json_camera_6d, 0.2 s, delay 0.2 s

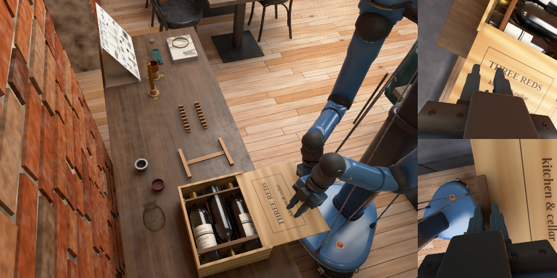R 392 200 1284, 9 86 50, -96 21 -18, 14. L 288 239 1108, -34 73 60, -52 -68 52, 25. Base. Camera 1264, 0 -61 -79
{"right": {"position": [0.392, 0.200, 1.284], "rotation": [0.257, 0.465, -0.847, -0.962, 0.208, -0.177], "gripper": 0.014}, "left": {"position": [0.288, 0.239, 1.108], "rotation": [-0.781, 0.134, -0.610, -0.523, -0.675, 0.520], "gripper": 0.025}, "base": [0.000, 0.000, 0.000]}

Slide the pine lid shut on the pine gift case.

{"right": {"position": [0.367, 0.205, 1.278], "rotation": [0.260, 0.462, -0.848, -0.962, 0.204, -0.183], "gripper": 0.000}, "left": {"position": [0.288, 0.238, 1.108], "rotation": [-0.781, 0.134, -0.611, -0.523, -0.675, 0.520], "gripper": 0.025}, "base": [0.000, 0.000, 0.000]}
